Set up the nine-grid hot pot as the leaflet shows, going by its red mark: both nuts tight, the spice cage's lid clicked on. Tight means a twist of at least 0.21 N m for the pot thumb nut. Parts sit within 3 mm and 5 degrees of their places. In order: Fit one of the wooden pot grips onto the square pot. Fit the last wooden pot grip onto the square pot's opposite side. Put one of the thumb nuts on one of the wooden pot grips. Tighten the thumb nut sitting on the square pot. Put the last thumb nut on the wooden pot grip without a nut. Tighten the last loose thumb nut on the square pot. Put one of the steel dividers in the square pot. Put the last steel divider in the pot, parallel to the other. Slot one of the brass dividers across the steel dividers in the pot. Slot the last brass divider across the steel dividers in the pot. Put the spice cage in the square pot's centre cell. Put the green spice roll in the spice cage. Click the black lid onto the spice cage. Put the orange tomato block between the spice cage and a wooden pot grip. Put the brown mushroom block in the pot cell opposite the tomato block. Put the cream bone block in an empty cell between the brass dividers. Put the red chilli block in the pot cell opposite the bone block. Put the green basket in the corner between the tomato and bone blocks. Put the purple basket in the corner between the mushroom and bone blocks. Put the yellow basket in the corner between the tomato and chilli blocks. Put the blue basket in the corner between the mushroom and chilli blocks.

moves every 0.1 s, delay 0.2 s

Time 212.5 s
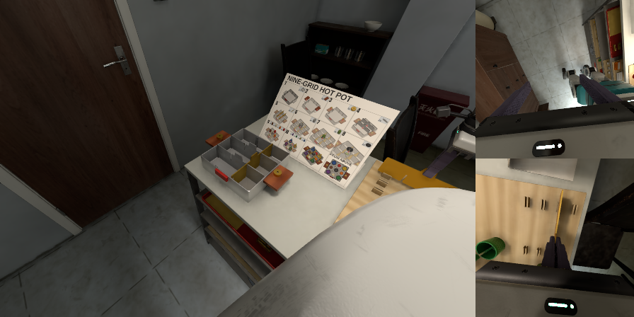C545 R653618356500600500570501571003e622532290 L398521235500600500582500557128e400484166 E466545

R491452495500502500500
R486451492501504500500e504489484
R481452489501505501500e504490483
R478454488500505501500e502489484
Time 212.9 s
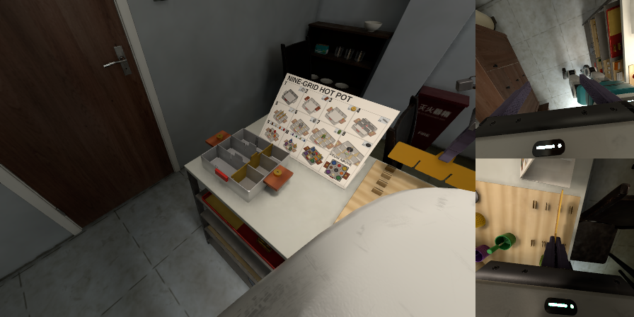C545 R650595354500600500572500569003e624525283 L398521235500600500582500557128e400484166 E466545

R477455488500505500500
R474458487500506501500
R470461485500507501500e496473484
R466469484500507501500e494468481
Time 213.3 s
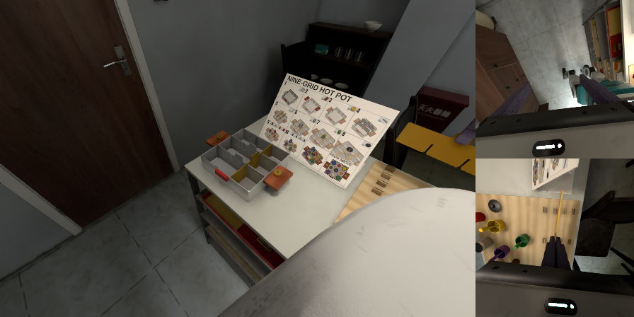C545 R640575349500600500577499563003e625520276 L398521235500600500582500557128e400484166 E466545

R461479484500508501500e496480482
R457492484500510501500e498490483
R455503485500511501500
R453509486499512501500
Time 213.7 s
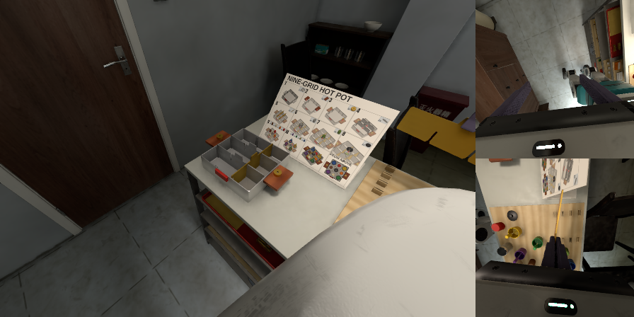C545 R625563342501600500585499553003e623510267 L398521235500600500582500557128e400484166 E466545

R451511487499512501500
R449512490500512501500
R449512492500513502500
R449512495500513502500
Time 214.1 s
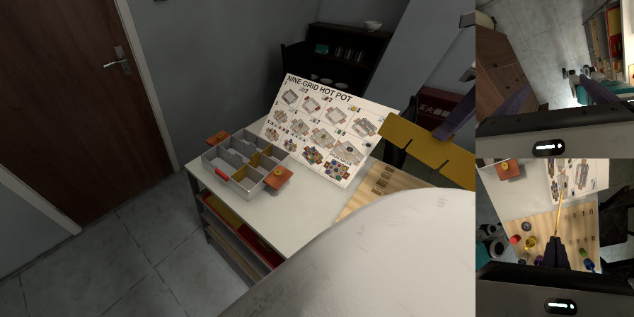C545 R604567336501600500593499537003e622507264 L398521235500600500582500557128e400484166 E466545

R449512498500513501500e499500521
R449512502499514501500e498500529
R450512505500514502500e495501535
R450512508500513502500
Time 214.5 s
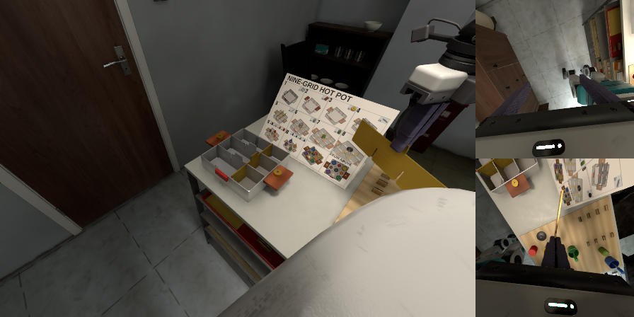C545 R582572334501600500599499517003e621506273 L398521235500600500582500557128e400484166 E466545

R451512511500513501500
R452513514500514501500e490527555
R453512516500513501500e487547560
R463509515500510501500e483555553
